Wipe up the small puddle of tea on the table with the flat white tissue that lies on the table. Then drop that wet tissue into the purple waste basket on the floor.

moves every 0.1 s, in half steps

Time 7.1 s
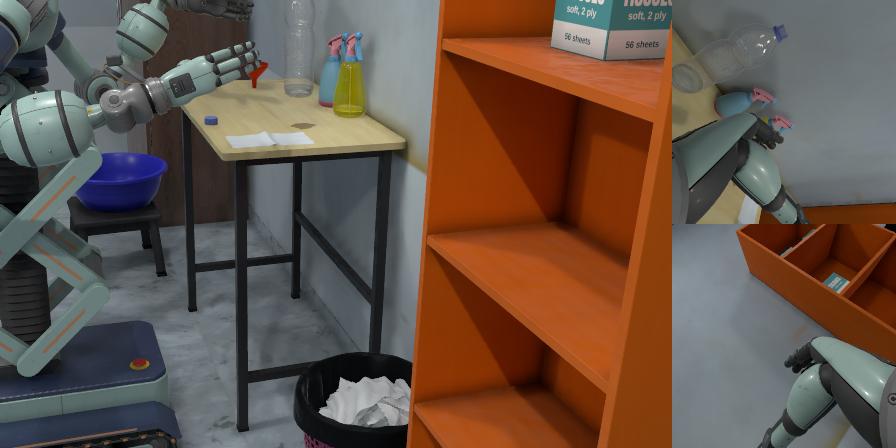C521 R451563623550485586578465448096t515488623i521606624m504606625r487607622e328596579 L433556793549487414417464458096t515512623i521394624m504394625r487393622e341615793

R497498499 L497498499
R497502503498500501500t500503501i500497501m500496500r500496500
R499506513494498501500t500507501i500493501m500493500r500493500
R499512529487498501500t500510501i500490501m500490500r500490500
R501516543479496502500t500506500i500495500m500490500r500490500
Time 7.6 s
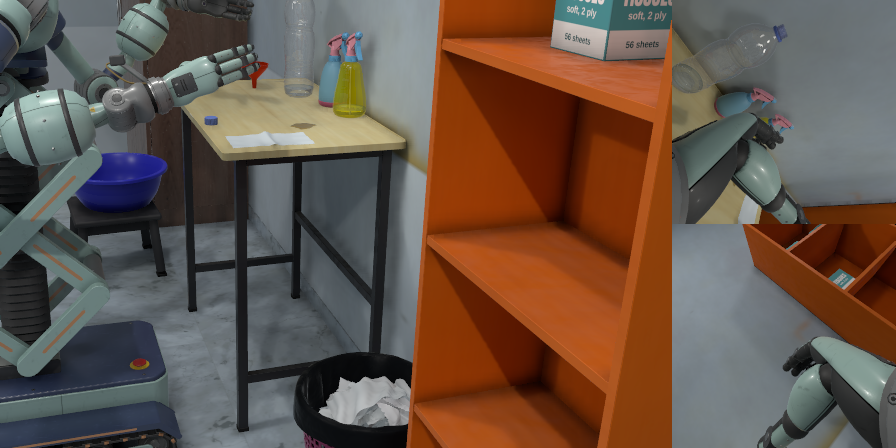C521 R451565628549491587579462452086t515496624i521597626m504598625r488598622e329595578 L433556793549487414417464458096t515512623i521394624m504394625r487393622e341615793

R501524558473494503500t500505500i500496500m500495500r500495500
R501530569468494503500t500502500i500499500m500499500r500497500
R502532575465494504500t500513501i500492501m500498500
R504530576465494504500t500502500i500499500
R504532576465494504500t500504500i500499500m500498500
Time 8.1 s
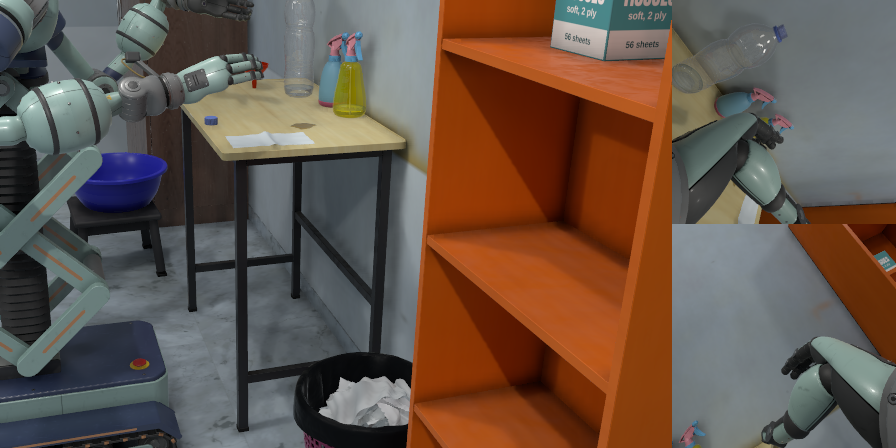C521 R452574647544519588583453469073t515504625i521592626m504593625r488593622e337590573 L433556793549487414417464458096t515512623i521394624m504394625r487393622e341615793

R503532579463494505500t500496499i500501499
R503532577463494505500
R501532578465492504500e607456487
R500530572469492504500t500499500
R501526563471494504500
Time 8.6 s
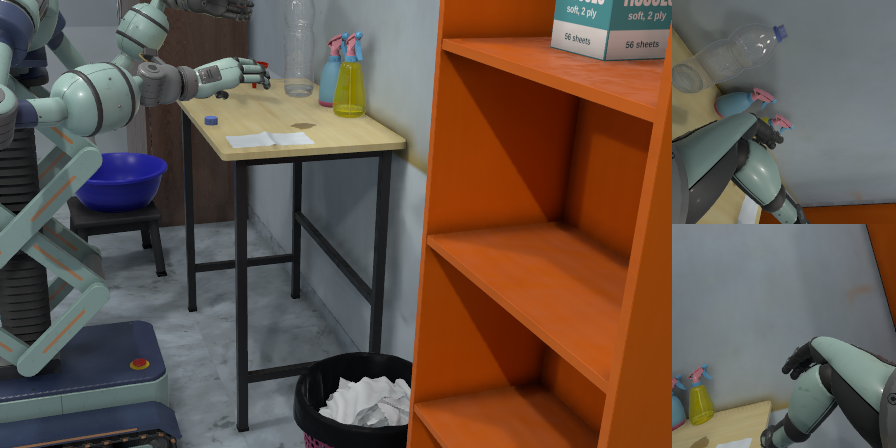C521 R454585668537547580586450490076t515501624i521592625m504593625r488593622e358581569 L433556793549487414417464458096t515512623i521394624m504394625r487393622e341615793

R500524556473496503500
R500522552473496503500e595476518
R500522550474496505500e582502530
R500522556474494505500e577534548
R500526567471494504500e572568567
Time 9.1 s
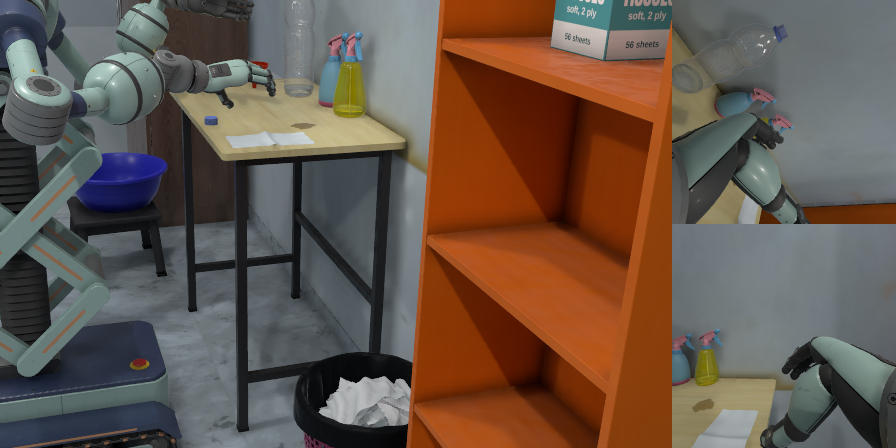C521 R455592683533567566588452505076t515501624i521592625m504593625r488593622e377578574 L433556793549487414417464458096t515512623i521394624m504394625r487393622e341615793

R503532577468492503500e580574585
R503532584467492503500
R502532582465492504500
R500528576469492504500
R501524565473494503500
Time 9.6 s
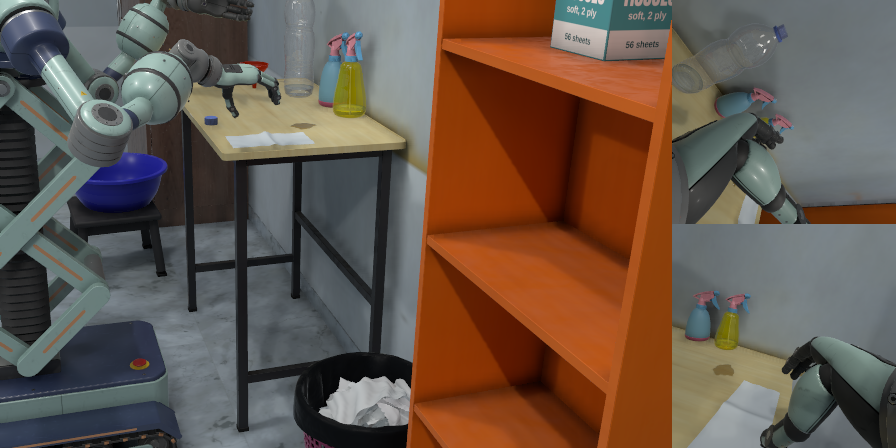C521 R456602703526585546588460524076t515501624i521592625m504593625r488593622e396593595 L433556793549487414417464458096t515512623i521394624m504394625r487393622e341615793

R502516545481496502500
R501510528487498501500
R498504512
hold
hold
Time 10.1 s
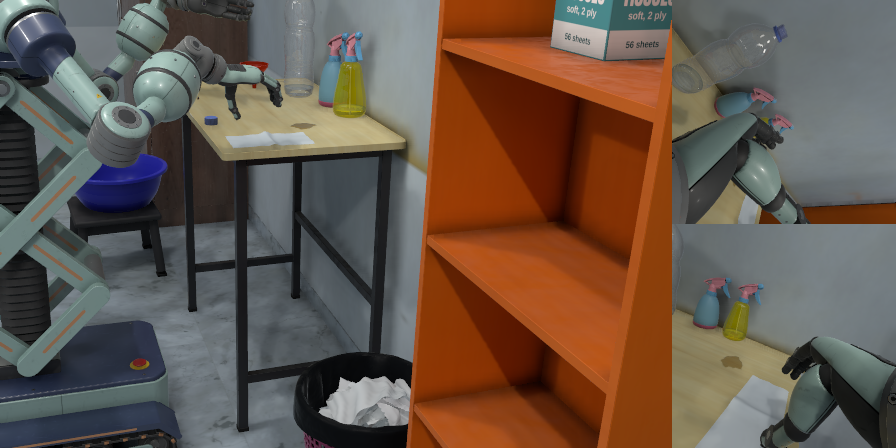C521 R457604708525589539588463528076t515501624i521592625m504593625r488593622e401596605 L433556793549487414417464458096t515512623i521394624m504394625r487393622e341615793

hold
hold
R497498497
hold
hold
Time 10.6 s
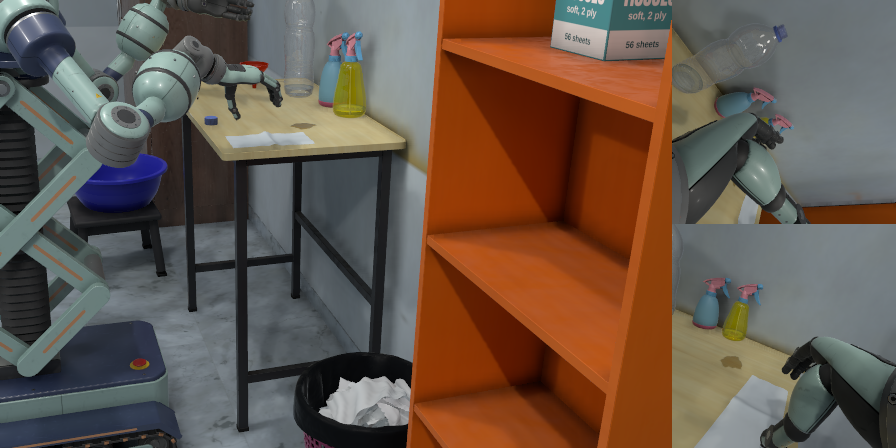C521 R456604708525589539588462528076t515501624i521592625m504593625r488593622e401595604 L433556793549487414417464458096t515512623i521394624m504394625r487393622e341615793

hold
R500502504494502502500
R504508509490502507500
R507518517481502512500
R511526521475504517500
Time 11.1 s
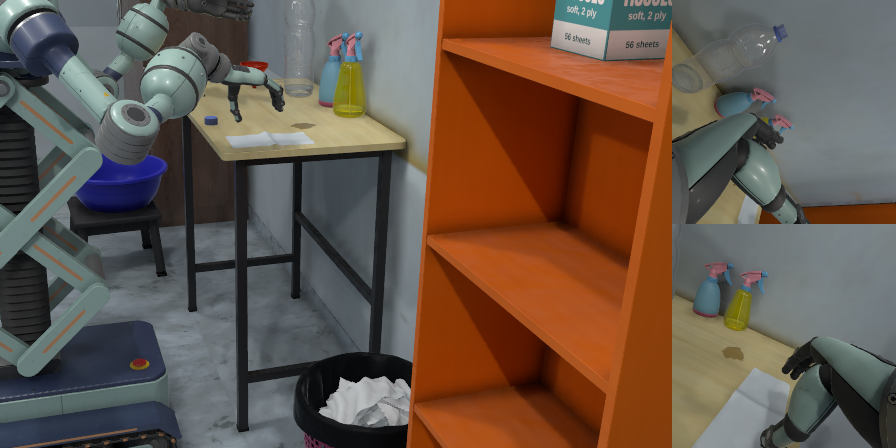C521 R457607710521592532590469530076t515501624i521592625m504593625r488593622e405595609 L433556793549487414417464458096t515512623i521394624m504394625r487393622e341615793

R514528527471506519500
R514528529469506520500
R514530527469504520500
R511530521474504515500
R506528515482504510500
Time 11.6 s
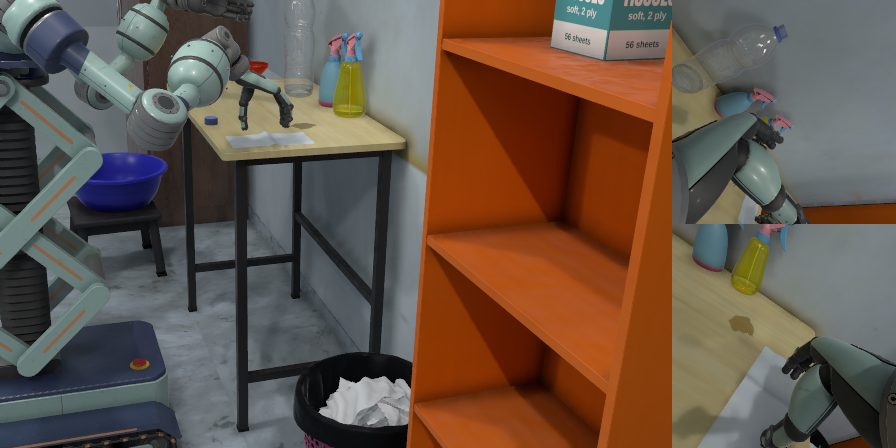C521 R461616716504600504595495530076t515501624i521592625m504593625r488593622e414594628 L433556793549487414417464458096t515512623i521394624m504394625r487393622e341615793

R501524508490502507500
R499522503e504498516
R497520499
R499514498
R497510499
